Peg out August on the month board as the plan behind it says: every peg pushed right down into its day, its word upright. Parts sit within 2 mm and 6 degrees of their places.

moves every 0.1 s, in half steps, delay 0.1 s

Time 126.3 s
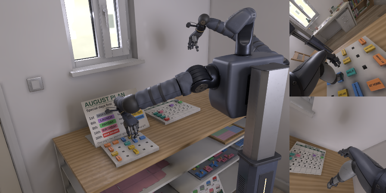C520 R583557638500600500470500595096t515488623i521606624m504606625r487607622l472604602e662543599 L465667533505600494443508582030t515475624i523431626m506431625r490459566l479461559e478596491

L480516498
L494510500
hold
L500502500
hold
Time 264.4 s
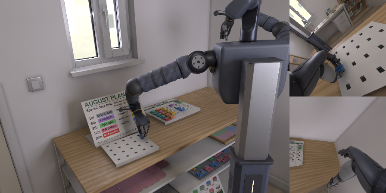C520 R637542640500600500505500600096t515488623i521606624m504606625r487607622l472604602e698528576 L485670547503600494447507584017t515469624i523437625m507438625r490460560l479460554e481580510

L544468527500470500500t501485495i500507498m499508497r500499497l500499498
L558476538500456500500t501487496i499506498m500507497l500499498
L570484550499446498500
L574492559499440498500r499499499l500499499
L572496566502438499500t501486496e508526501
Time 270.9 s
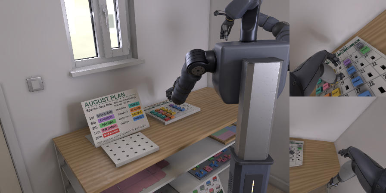C520 R637542640500600500505500600096t515488623i521606624m504606625r487607622l472604602e698528576 L543658660496600506557507418029t515475624i524431625m507431625r491461562l478461556e540619557

L435450452l500500502
L439452449l500500502
L441452447499498498500r500499501
L444452448
L450456450r500499501
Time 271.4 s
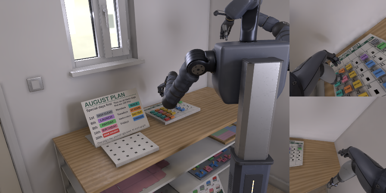C520 R637542640500600500505500600096t515488623i521606624m504606625r487607622l472604602e698528576 L526645647496600506558507419030t515475624i524431625m507431625r491460565l479461559e526620546

L460462455
L472472468
L485482481
L493492491
hold
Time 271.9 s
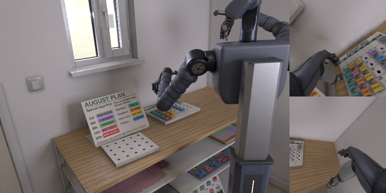C520 R637542640500600500505500600096t515488623i521606624m504606625r487607622l472604602e698528576 L519637638496600506558507419030t515475624i524431625m507431625r491460566l479461559e520620541

hold
hold
hold
hold
hold
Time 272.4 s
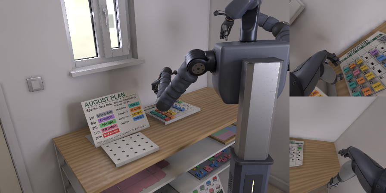C520 R637542640500600500505500600096t515488623i521606624m504606625r487607622l472604602e698528576 L518637637496600506558507419030t515475624i524431625m507431625r491460566l479461559e520619540

hold
hold
L500500500
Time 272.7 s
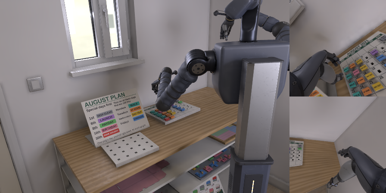C520 R637542640500600500505500600096t515488623i521606624m504606625r487607622l472604602e698528576 L518637637496600506558507419030t515475624i524431625m507431625r491460566l479461559e520619540

done
